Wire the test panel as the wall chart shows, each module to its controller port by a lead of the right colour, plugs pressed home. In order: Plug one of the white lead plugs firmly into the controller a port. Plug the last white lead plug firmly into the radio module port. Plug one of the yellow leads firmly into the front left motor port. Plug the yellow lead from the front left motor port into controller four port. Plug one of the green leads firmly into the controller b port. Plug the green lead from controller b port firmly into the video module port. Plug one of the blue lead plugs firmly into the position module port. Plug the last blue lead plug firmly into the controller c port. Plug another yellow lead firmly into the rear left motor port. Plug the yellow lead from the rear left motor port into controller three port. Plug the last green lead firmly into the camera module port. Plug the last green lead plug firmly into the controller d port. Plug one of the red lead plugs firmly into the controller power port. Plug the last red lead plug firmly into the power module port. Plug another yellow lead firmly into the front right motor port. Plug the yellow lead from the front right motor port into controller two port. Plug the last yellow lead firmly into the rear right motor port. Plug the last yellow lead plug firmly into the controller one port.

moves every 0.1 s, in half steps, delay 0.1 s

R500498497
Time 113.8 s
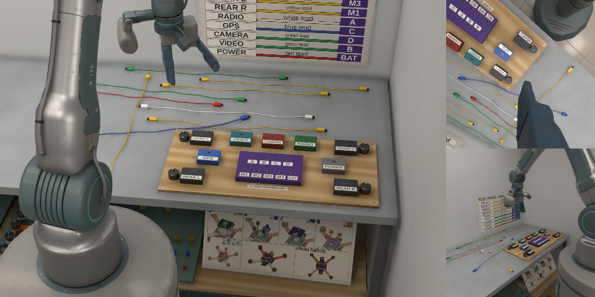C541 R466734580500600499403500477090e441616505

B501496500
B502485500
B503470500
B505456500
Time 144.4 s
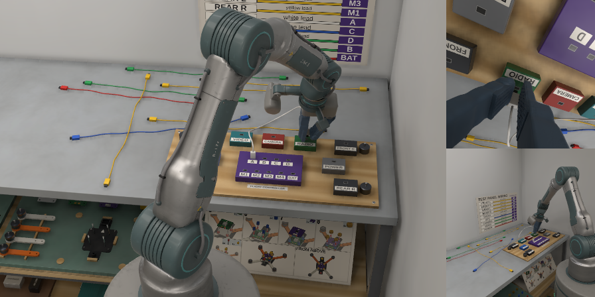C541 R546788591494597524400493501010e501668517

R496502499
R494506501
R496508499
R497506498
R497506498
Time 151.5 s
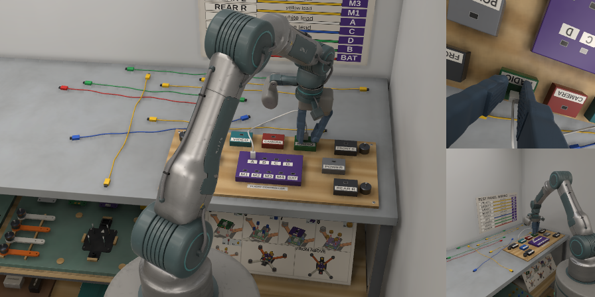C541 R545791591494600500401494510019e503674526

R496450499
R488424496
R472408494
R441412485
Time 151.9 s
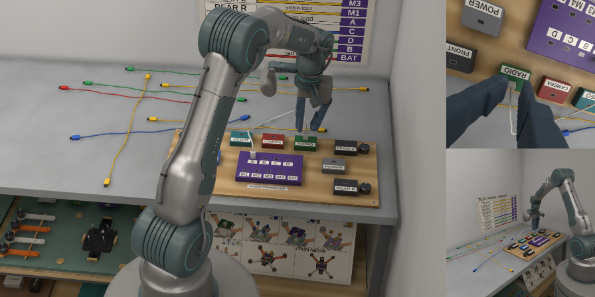C541 R543779591494600500401494510019e500670522

R410428480497500500504
R389446474489500502500
R382462471481500506505
R377474470475500506500
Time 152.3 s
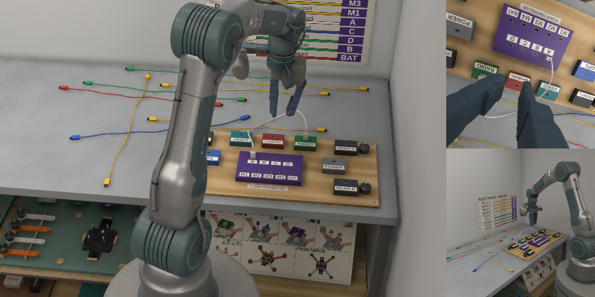C541 R524765586494600495401495511024e488662513

R376482469472500507500
R374488467471500505500
R375494466468498506504
R374498467467498507500
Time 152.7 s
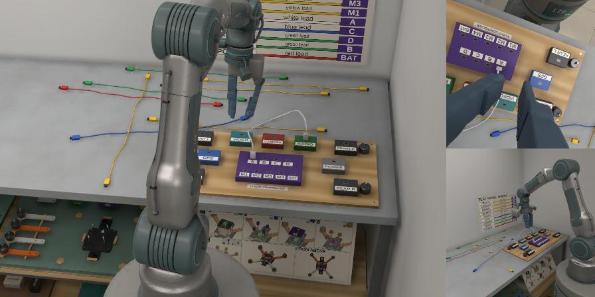C541 R498761580491597476401494512028e479660512

R376504469467500507500
R374508467467500507500
R374510467467498507500
R375514466466498509500
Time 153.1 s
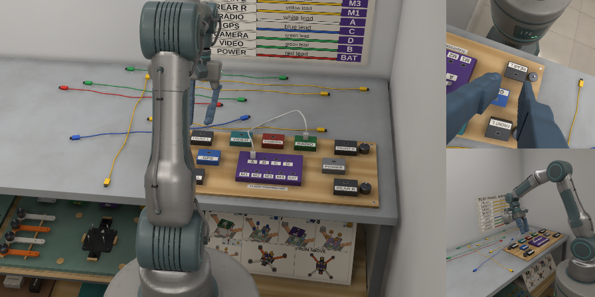C541 R471762573488588453401493512028e472662518

R377518467464498508500
R380524469464500508500
R380530469463500509500
R383536469463498509500
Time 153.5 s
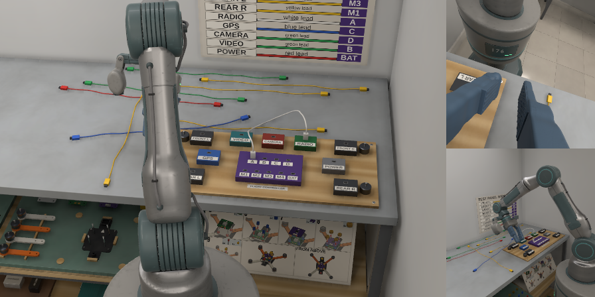C541 R446766567486572433401492513028e463668529

R386544471461498508500
R398552473461500508500
R413560476464500508500
R438564483470500507500
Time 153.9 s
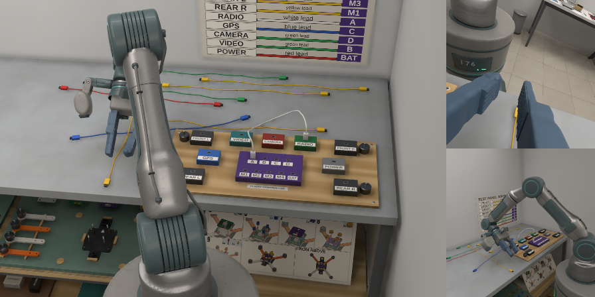C541 R423776561484550415401491513028e451681543

R458566489475500506500
R480556493485500504500
R495542496493500502500
R501522498
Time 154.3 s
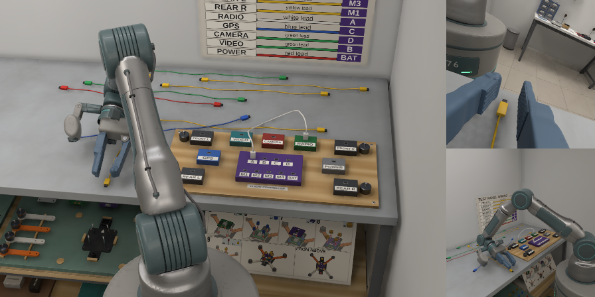C541 R415789559484536408401490513028e444696555

R501508498
hold
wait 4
R503498500
hold
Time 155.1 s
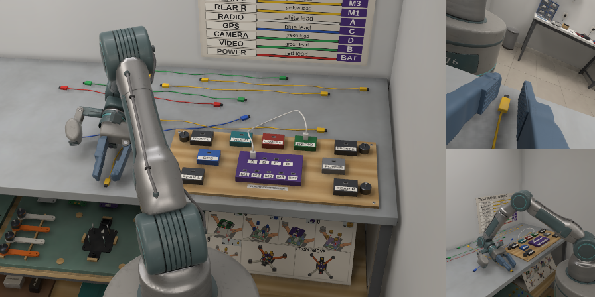C541 R415791559484536408401490514028e443698557

hold
hold
R504500498500500500497
R508502499500502500492
R510502500
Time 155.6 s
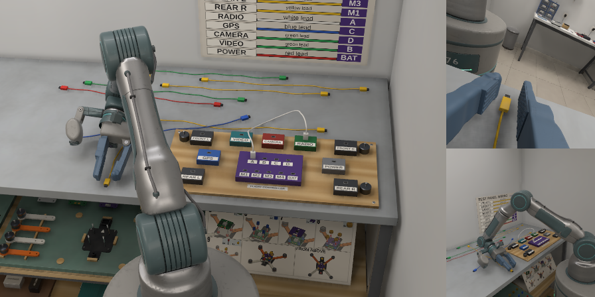C541 R416791560484536408401490514028e444698557

R508504499
R504510498
R502514497
R501514498
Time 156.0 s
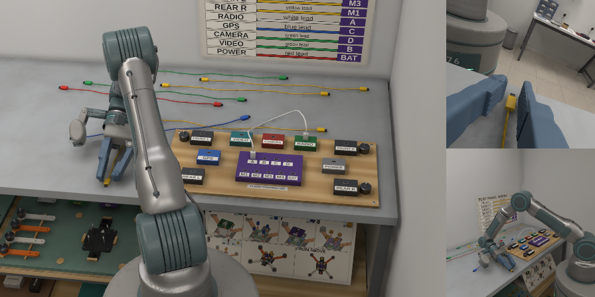C541 R417793560483535408402490515020e445699558

R501510498
hold
R500506500502500501480
hold
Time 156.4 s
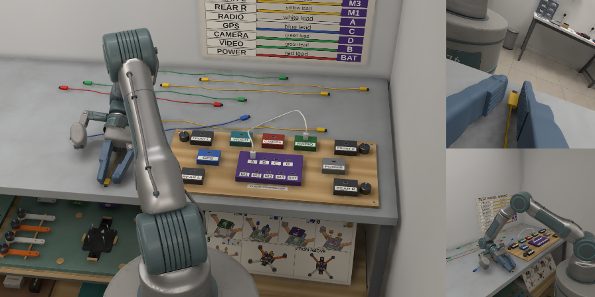C541 R417794560483535408402490515020e444700559

hold
hold
hold
hold
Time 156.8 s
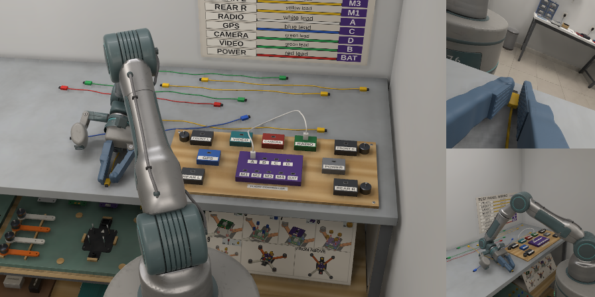C541 R418794560483535408402490515011e445701559

hold
hold
R500480500507500500500
R506456502514502498500
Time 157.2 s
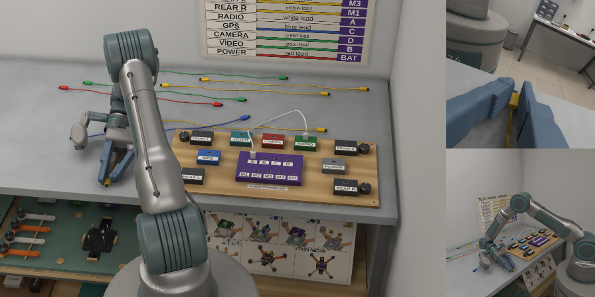C541 R418794560483535408402490514010e445701559

R521438508526502495500
R535438517540502493500
R547444528549500492500
R556450535552500491500
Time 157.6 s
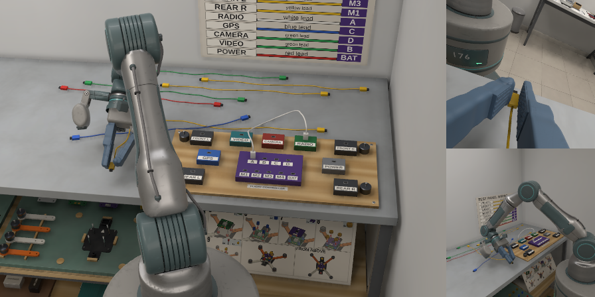C541 R423783563483556419401490514010e449686548

R563458540552500491500
R567464541552500491500
R570470543553500493500
R573472546553500493500
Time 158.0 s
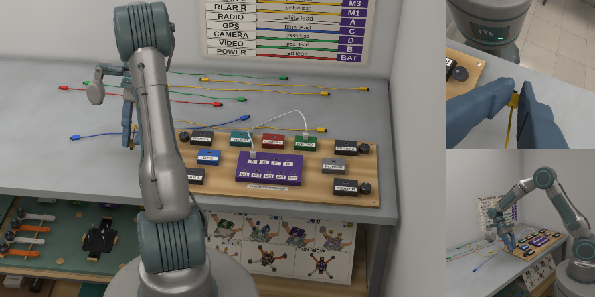C541 R436774571487583446401491511010e457670531

R575476547553500493500
R575480550553500493500
R579486552552500494500
R583490553552498494500
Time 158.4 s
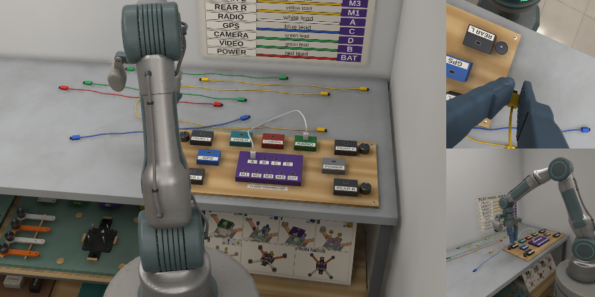C541 R453770582490598482401492507010e464660513

R586496552552498494500
R587506554549498495500
R583526550534498495500
R573546543520498497500
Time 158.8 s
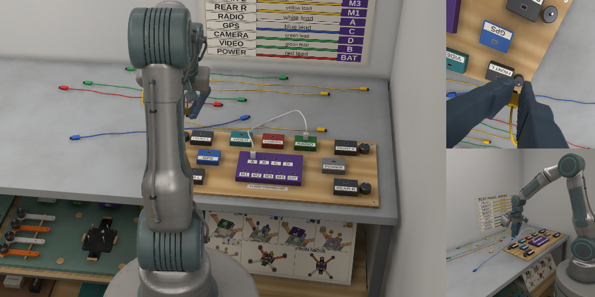C541 R471771594493598517400492503010e469657503

R545564527508498499500
R516566509504498498500
R497556500
R491542498
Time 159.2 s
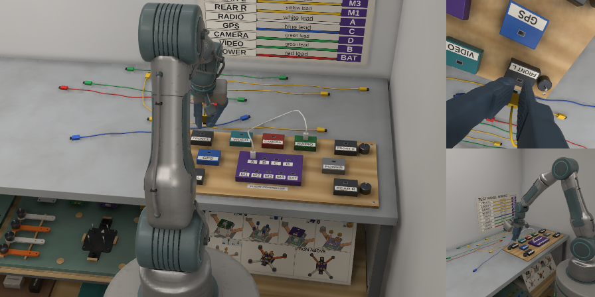C541 R479784599494597522400493501010e472659511

R494522498
hold
R498498496
hold
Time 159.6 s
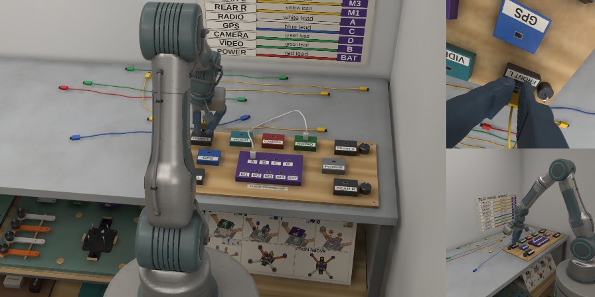C541 R478788599494597522400494501010e472661515

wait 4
R498498499
hold
hold
hold
R496502499498500499500
R494508501
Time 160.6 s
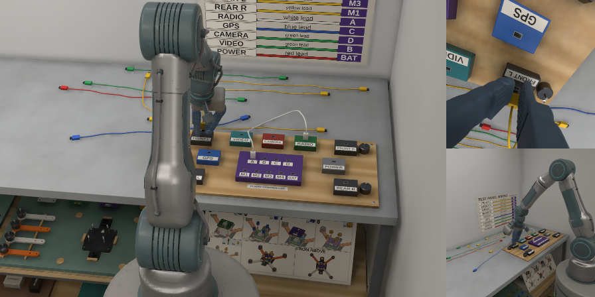C541 R478788599494597522400494501010e472661515

R494510501498498499500
R498508499
R500506497
R500506497499500502500
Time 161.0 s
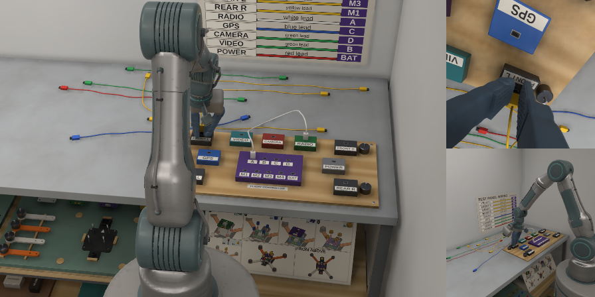C541 R477790599494598521400494500010e472662517

R497504498
R497504498
hold
R498504496
R500504497494500501500
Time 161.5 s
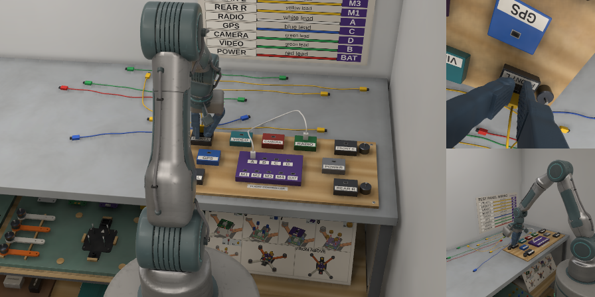C541 R477791599494598521400494500010e472662517

R500504497492500501500
hold
hold
R498504496497494500500
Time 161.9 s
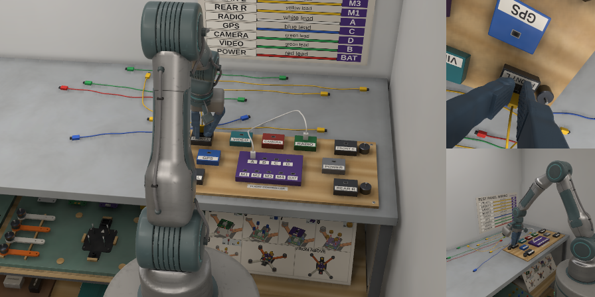C541 R477791599494598518400493501010e472663519

R498506496497492500500
R497506498499504502500
R497506498499516502500
R497508498497508500500
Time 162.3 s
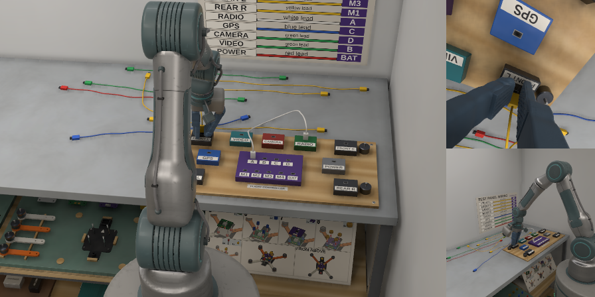C541 R477791599493598517400493500010e472663519

R498506496500494500500
R498502496
R500498497500498500511
hold
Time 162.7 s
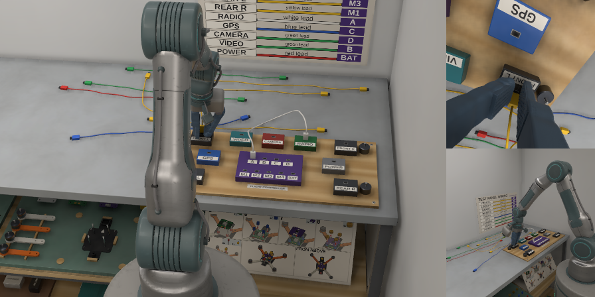C541 R477791599494598518400493501010e472663519

hold
hold
hold
R497496498
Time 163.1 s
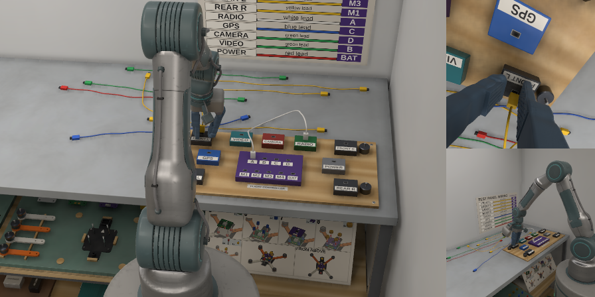C541 R477791599494598517400494501021e472663519

R494496498497500500500
R494494498487502500500
R497492500474506501500
R499494502469506501500
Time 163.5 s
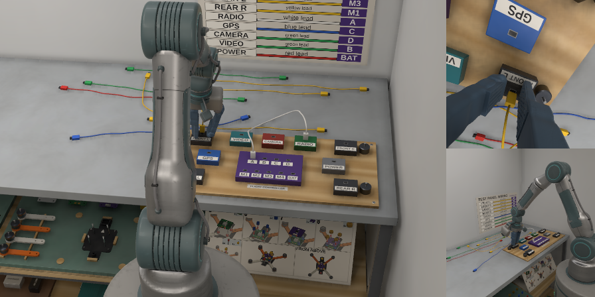C541 R476790599494599511400493502021e472663520

R500494500467506500500
R500492497467508500500
R498492499469508501500
R501496498482504501500
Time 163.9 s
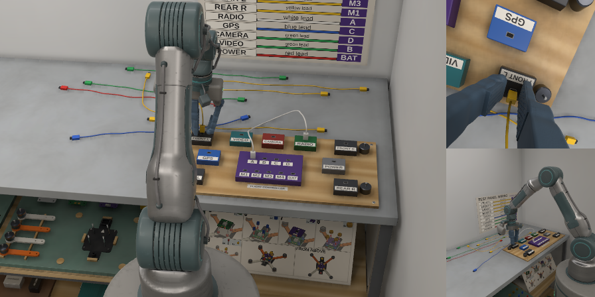C541 R477789600493599487401494510021e473669530

hold
R502498497
hold
hold
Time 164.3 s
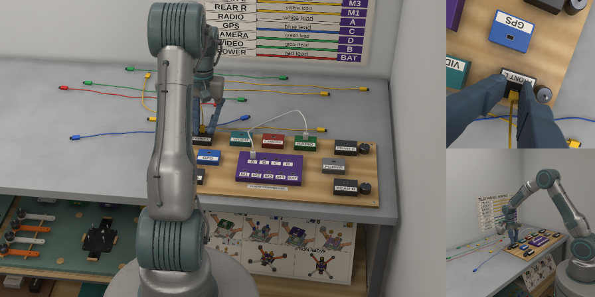C541 R477789600493598482401494511021e473671533

R498498499500500500479
hold
hold
hold
hold
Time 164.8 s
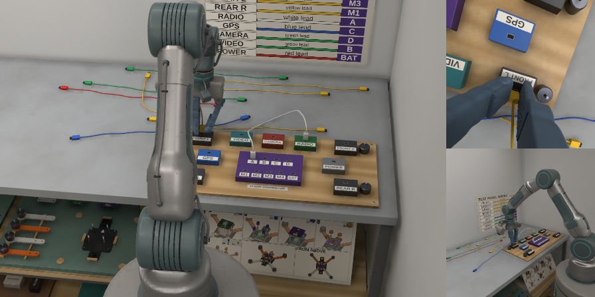C541 R477789600492598482401494511012e473671534

hold
hold
hold
R498498496516500499500
R499500494530500497500
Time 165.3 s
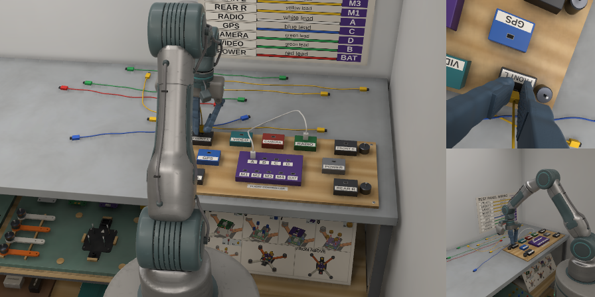C541 R477789600492598483401494511011e473671534

R499502492534500495500
R498502493528500496500
R499504494
R498506496500500500500
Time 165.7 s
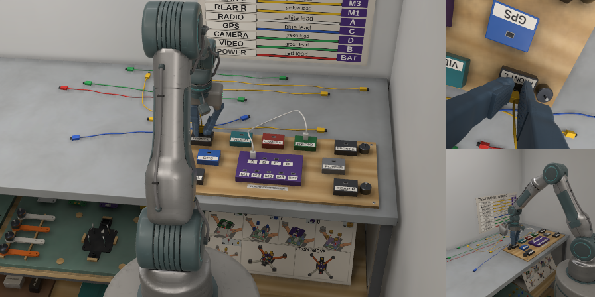C541 R477790599495600506401494510011e472665523

R498512496492500501500
R498520496
R498524493496500502500
R498528493496500502500
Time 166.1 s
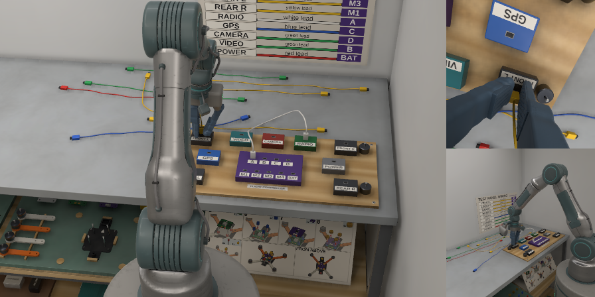C541 R477791599495600504401494510011e472665524

hold
hold
R496522492
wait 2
R496510495497500500500
R498500496500500500510
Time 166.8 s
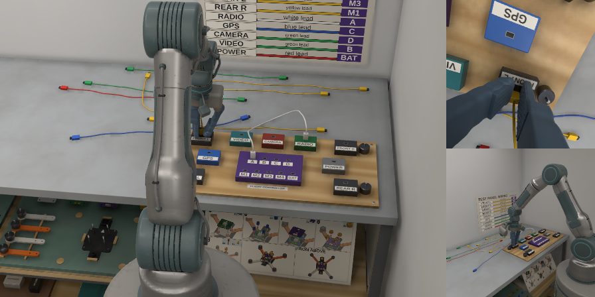C541 R477791599495600503401494510011e472666525

R500498497500500500508
hold
R500496497
R500496497
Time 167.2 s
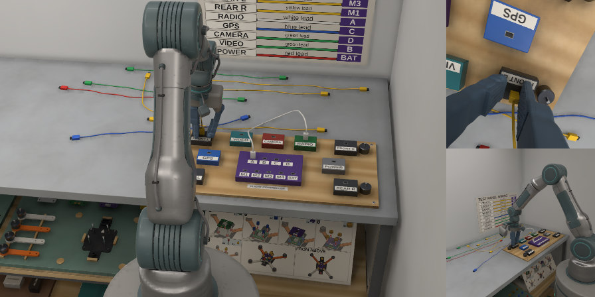C541 R477791599495600503401495510019e472666524

R498494499
R497490498
R497472498
R498454499500498500500
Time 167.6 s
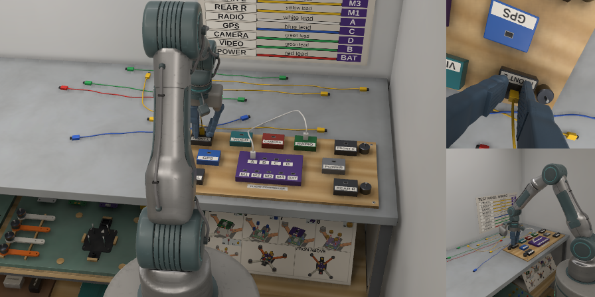C541 R477790599495600503401494510019e472665524

R498438503500486500500
R495434506500472500500
R490442517500458500500
R484456528500450500503
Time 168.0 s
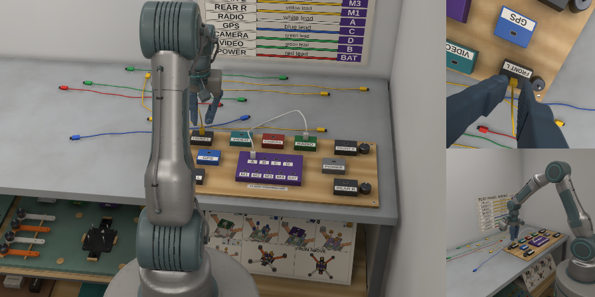C541 R476779600494600503400494500019e471663519

R479468537497448500503
R477476540496448499500
R477482540491448496500
R477484540488448493500
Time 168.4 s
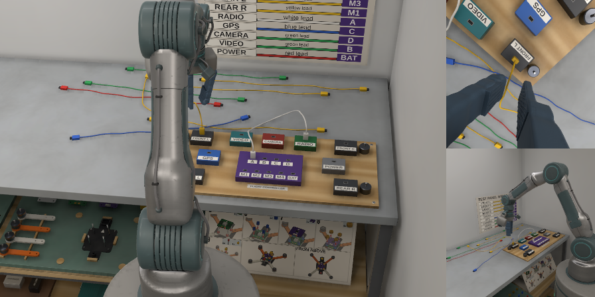C541 R472772608494600499407494463022e470665523

R477488543486448492500
R479492544486450489503
R479494544487450488500
R479494544488452486500
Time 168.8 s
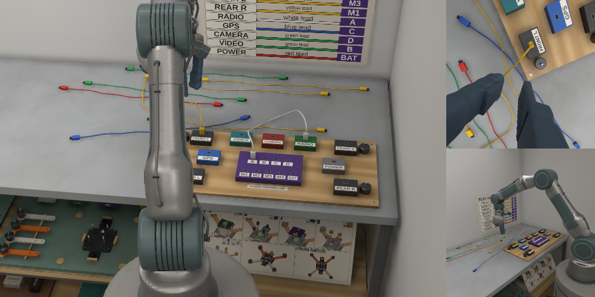C541 R468769617503599488428493431025e466673536

R478496546489452482500
R478498546490450480500
R479500547490450480500
R481500548493452480503
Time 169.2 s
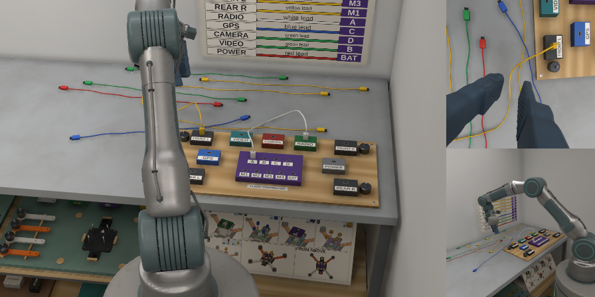C541 R463769628521596483458493410025e459683547

R480502550496452479500
R480502550497452478504
R480502550498452476500
R480504550501452476500
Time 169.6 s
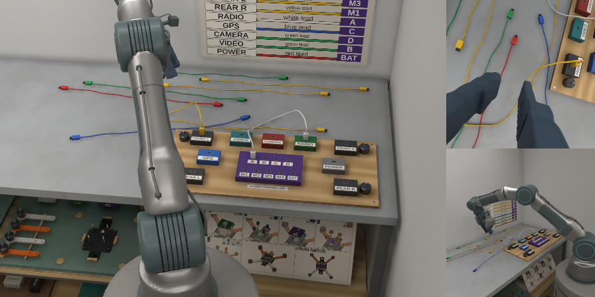C541 R459769639540591489492492401029e451692554

R480504550504452475500
R480506550505452476500
R479508552507452478500
R480510553510450477500
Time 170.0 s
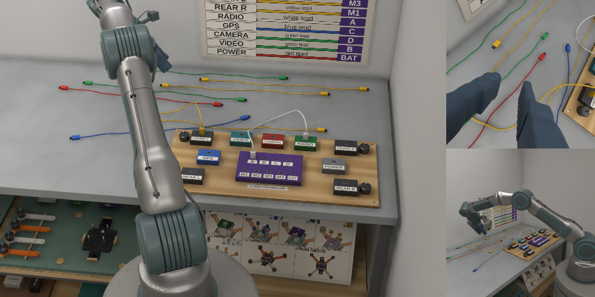C541 R455771650556582508526491404029e443697556

R480510553513450477500
R480510550514452478500
R478512549516452479500
R478514549516452482500
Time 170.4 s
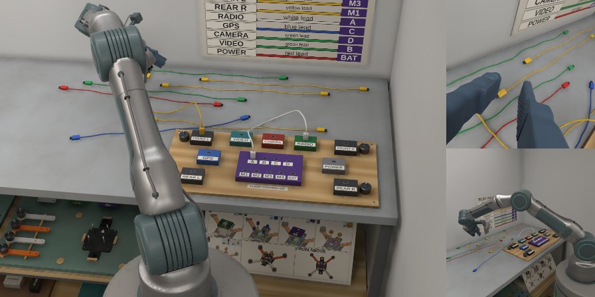C541 R450774662562570535557491418029e439697554

R479516547518452483500
R480518543519454484500
R479520537520456487500
R482522534520456490500
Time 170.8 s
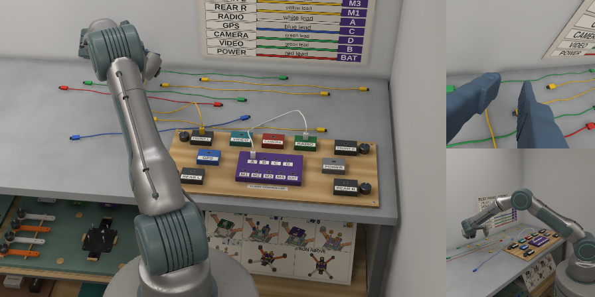C541 R445777673553556563580489442029e439695553

R485524529519460492500
R489526522518464493500
R491526516516466495500
R492530511515468496500
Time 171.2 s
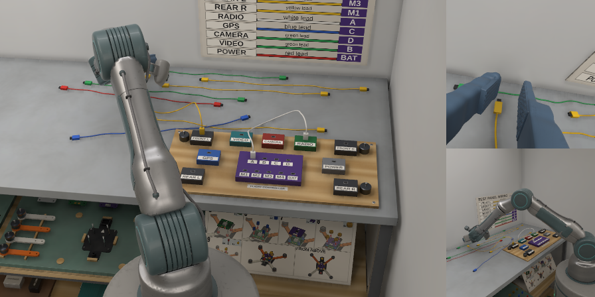C541 R441783680535543583593489466029e441696554

R496532505511478498500
R497530500506488499500
R498516499
R501504498
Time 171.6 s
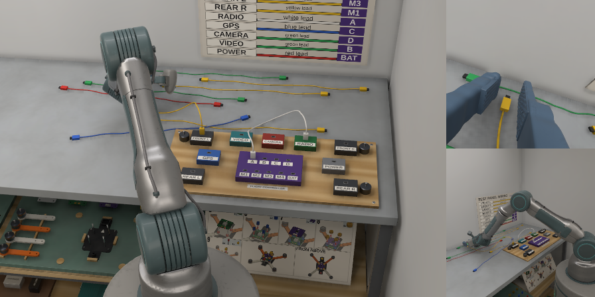C541 R440790681521536591598489481029e444699557

hold
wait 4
R501496498
hold
hold
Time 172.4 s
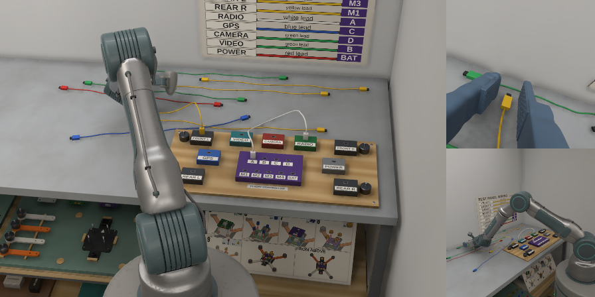C541 R440791681521536591598489482029e444700558

hold
R499502502500502500491
R495510504500504500500
R495514504
R497514500
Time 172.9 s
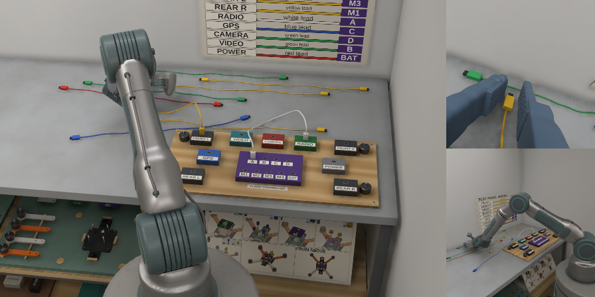C541 R439792682522536591597489480020e443701559

R501512498
R501510498
R501504498
hold
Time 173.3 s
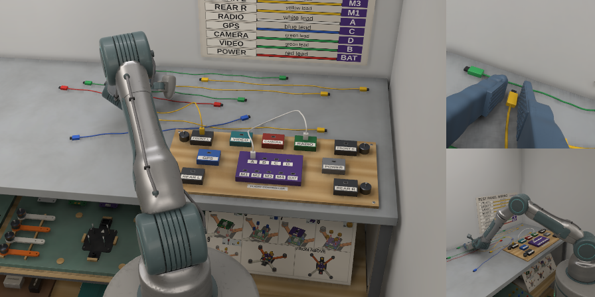C541 R439795682522535591597490480020e442703560

hold
R501504498500500500480
hold
hold
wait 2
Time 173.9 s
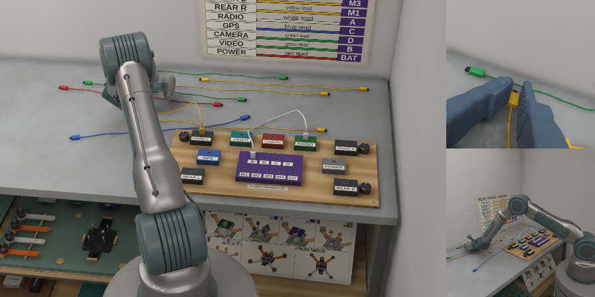C541 R439795683522535591597490480011e442704560

hold
hold
hold
R507482490497504500500
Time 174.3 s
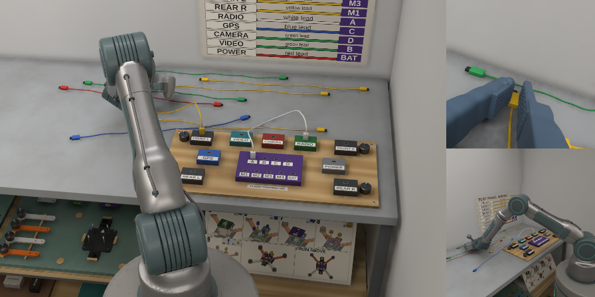C541 R439795683522535591597490480010e442704560

R513460482493512502500
R521442468489520504500
R531446453484530505500
R538452443480536507500
